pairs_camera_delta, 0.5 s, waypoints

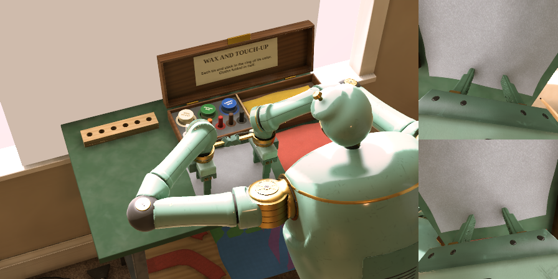R 160 85 1945, 1 70 72, -34 -67 66, 60. L -18 132 1904, 2 70 71, 33 67 -67, 60. Base. Camera 2272, -2 -70 -72

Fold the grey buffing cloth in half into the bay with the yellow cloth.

R: position x=+0 y=+4 z=+3 rotation rx=-0.1 ry=+0.0 rz=+0.0 grip=-8 | L: position x=+0 y=+5 z=+4 rotation rx=+0.2 ry=-0.2 rz=+0.1 grip=-8 | base forward=+0 left=+0 turn_left=+0.0
